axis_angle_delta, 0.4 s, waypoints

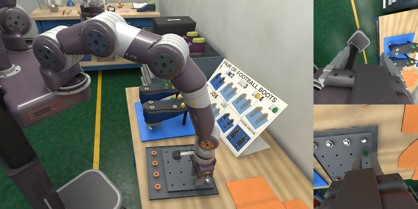R 276 -581 58, 1 1 -100, -57 -82 -1, 29. L 370 137 391, 0 0 -100, 57 -82 0, 94. Base. Camera -140 -749 724, 58 53 -62, 69 -72 3

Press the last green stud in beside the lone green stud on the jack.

right position: 0.0 0.0 -0.3; rotation: -1.00 0.01 0.04 0.4
left position: 0.0 0.1 0.0; rotation: -0.45 0.89 0.00 0.1
base: 0.0 0.0 0.0
